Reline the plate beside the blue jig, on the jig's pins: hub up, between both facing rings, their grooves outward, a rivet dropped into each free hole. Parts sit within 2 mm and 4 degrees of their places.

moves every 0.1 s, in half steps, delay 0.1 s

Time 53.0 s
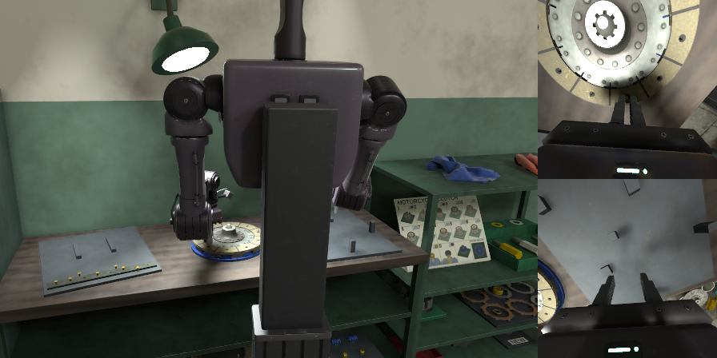C517 R558644626500600500600500496045e560596542 L451660590500600500561500420008e456603500

L499516497
L499514497500500500511
L499514497
hold
hold
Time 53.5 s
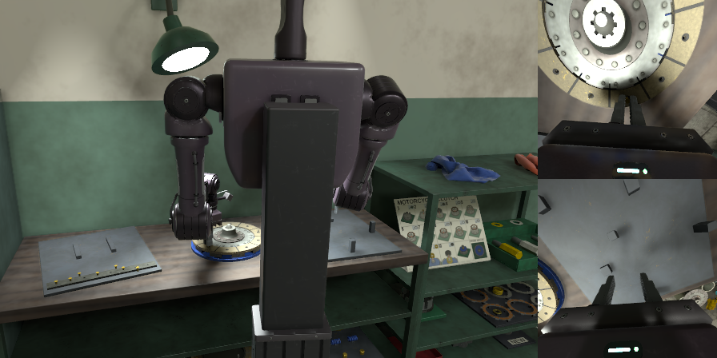C517 R558644625500600500600500496045e560596542 L451662590500600500561500420010e455603501

L498498499
L499486497
L498474495
L487464486
L468460476
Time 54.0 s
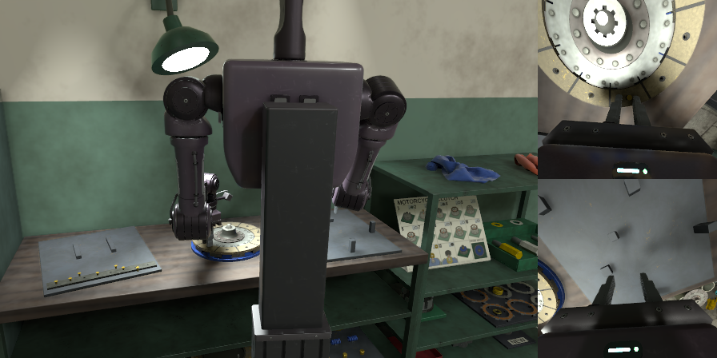C517 R558644626500600500600500496045e560596542 L451661589500600500561500420019e455603500

L444470461
L427486447
L417496439
L415502438
L414504440
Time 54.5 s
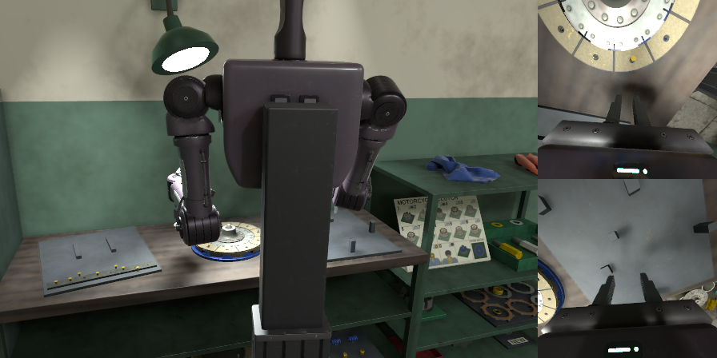C517 R558644626500600500600500496045e560596542 L435655578500600500561500420019e461603493

L416504441
L420504443
L423506445
L429508450
L440510456
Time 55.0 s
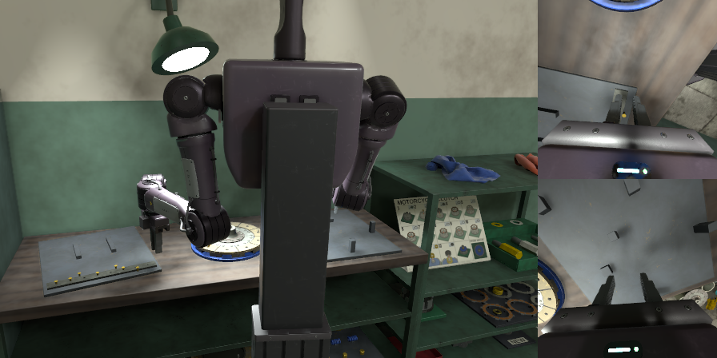C517 R558644626500600500600500496045e560596542 L410657561500600500561500420019e466602493

L455516466
L468520476
L483518486
L496514495
hold
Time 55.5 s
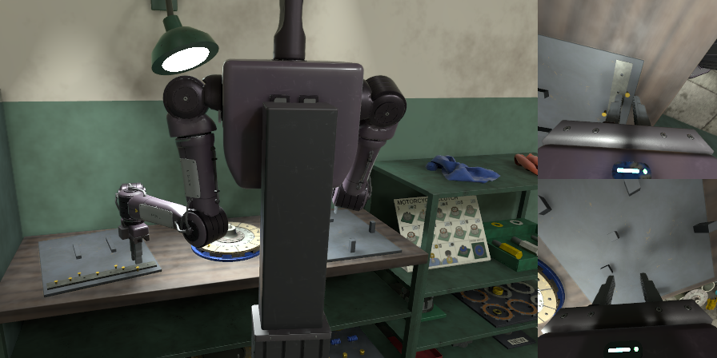C517 R558644626500600500600500496045e560596542 L401661555500600500561500420019e463603493

hold
L501498498
hold
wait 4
L503508499
L503518499
